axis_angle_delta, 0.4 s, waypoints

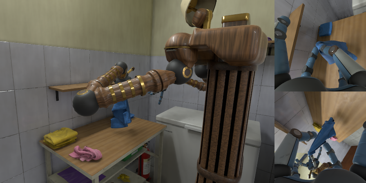R 548 -292 321, 51 64 -57, -81 58 -7, 36, tips 0 -28 179, 145 0 158, 0 28 179, -145 0 158. L 616 32 410, 51 -67 -53, -79 -61 0, 0, tips 0 7 180, 116 0 177, 6 -12 183, -116 0 177. Base. Camera -207 993 592, 57 -80 -17, -81 -58 3

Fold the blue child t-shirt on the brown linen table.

right position: 0.9 5.6 3.0; rotation: 0.72 -0.67 0.19 15.0; gripper: 3.6; thumb: 0.0 0.0 -0.1; index: 0.0 0.0 0.0; middle: 0.0 0.0 0.0; ring: -0.1 0.0 -0.1
left position: 1.2 -1.3 0.0; rotation: 0.00 -0.01 1.00 11.1; thumb: 0.0 -1.2 -0.7; index: 0.0 0.0 0.0; middle: -0.6 2.0 -1.1; ring: 0.0 0.0 0.0
base: 0.0 0.0 0.0
